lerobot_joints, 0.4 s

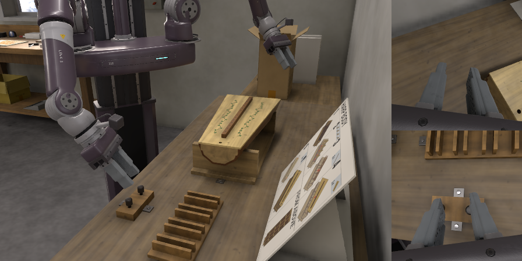R joints 11 30 80 39 -119 -39 -118, 494 -152 100, 25 51 -83, 83 -55 -9, 36. L joints 93 21 46 89 72 47 34, 196 571 235, 69 10 -72, 15 -99 0, 30. Torso joints 846. Base. Camera 1192 -296 516, -83 39 -40, 43 90 -2
{"right_j1.pos": 11.5, "right_j2.pos": 30.1, "right_j3.pos": 80.0, "right_j4.pos": 38.8, "right_j5.pos": -119.1, "right_j6.pos": -38.6, "right_j7.pos": -117.9, "right_grip.pos": 38, "left_j1.pos": 93.1, "left_j2.pos": 20.8, "left_j3.pos": 45.9, "left_j4.pos": 89.2, "left_j5.pos": 71.7, "left_j6.pos": 47.2, "left_j7.pos": 33.7, "left_grip.pos": 32, "t1.pos": 845.7, "forward.pos": 0.0, "left.pos": 0.0, "turn_left.pos": 0.0}

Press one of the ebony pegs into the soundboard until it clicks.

{"right_j1.pos": 13.5, "right_j2.pos": 35.4, "right_j3.pos": 80.0, "right_j4.pos": 32.6, "right_j5.pos": -118.0, "right_j6.pos": -41.7, "right_j7.pos": -128.5, "right_grip.pos": 42, "left_j1.pos": 93.1, "left_j2.pos": 20.9, "left_j3.pos": 45.9, "left_j4.pos": 89.2, "left_j5.pos": 71.7, "left_j6.pos": 47.2, "left_j7.pos": 33.7, "left_grip.pos": 32, "t1.pos": 845.8, "forward.pos": 0.0, "left.pos": 0.0, "turn_left.pos": 0.0}
